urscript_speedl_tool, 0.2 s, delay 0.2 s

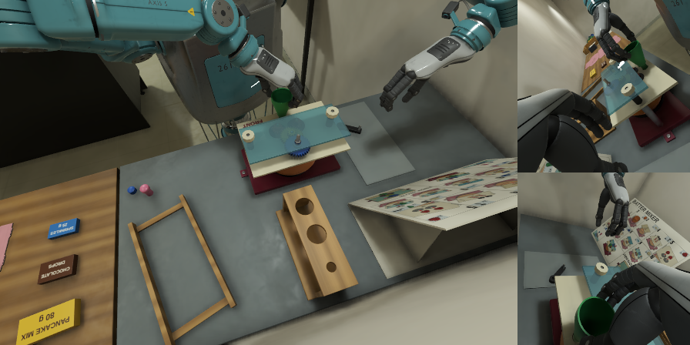R 22 405 443, 10 97 20, 88 1 -48, 47, tips 15 16 124, 24 78 125, 6 77 125. L 284 401 403, -15 98 -8, 88 17 44, 46, tips 15 -16 124, 24 -77 126, 6 -77 125. Base. Camera 603, -7 87 49, 100 8 0

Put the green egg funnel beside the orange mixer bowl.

speedl(in_tool([-0.002, 0.000, 0.010, 0.00, 0.00, 0.00]), a=5) # right
rq_move(170) # right
set_thumb([0.000, 0.000, 0.000]) # right
set_index([0.000, 0.000, 0.000]) # right
set_middle([0.000, 0.000, 0.000]) # right
speedl(in_tool([0.000, 0.000, 0.000, 0.00, 0.00, 0.00]), a=5) # left
rq_move(132) # left
set_thumb([0.000, 0.000, 0.000]) # left
set_index([0.000, 0.000, 0.000]) # left
set_middle([0.000, 0.000, 0.000]) # left
set_base([0.000, 0.000, 0.00])
